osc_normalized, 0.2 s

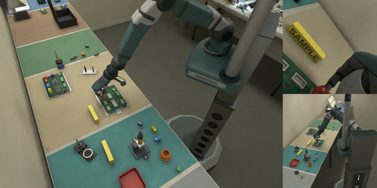R 514 423 52, 18 -11 -98, 53 85 0, 0, tips 15 36 124, 16 57 125, 7 45 63. Base. Camera -47 902 849, 35 -57 -75, -85 -53 1

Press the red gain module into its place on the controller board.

[-0.004, -0.003, -0.030, 0.000, 0.000, 0.000, 1.00, 0.000, 0.000, 0.000, 0.000, 0.000, 0.000, 0.000, 0.000, 0.000, 0.000, 0.000, 0.000]
